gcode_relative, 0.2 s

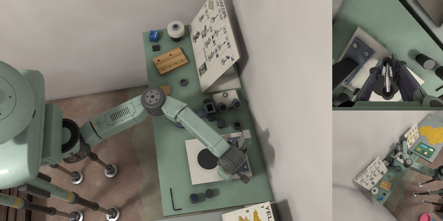R 808 -157 54, 1 2 -100, -76 -65 -2, 20. Base. Camera 647 -413 1295, -4 43 -90, 99 -12 -10

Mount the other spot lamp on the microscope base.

G91 G1 X0.0 Y0.2 Z-1.9 A0.0 B0.0 C0.0 S9.9
